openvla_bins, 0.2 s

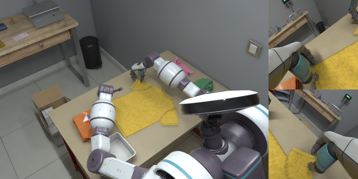R 27 -82 1888, 5 70 71, -81 -39 44, 39, tips 22 28 153, 30 87 155, 6 87 154. L -200 93 1735, 6 71 70, 52 58 -63, 39, tips 22 -28 153, 30 -87 155, 6 -87 154. Base. Camera 1307, -5 -71 -70

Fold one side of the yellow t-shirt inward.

128 130 130 128 128 128 82 128 128 128 128 128 128 128 128 128 128 130 130 128 128 128 83 128 128 128 128 128 128 128 128 128 128 128 128
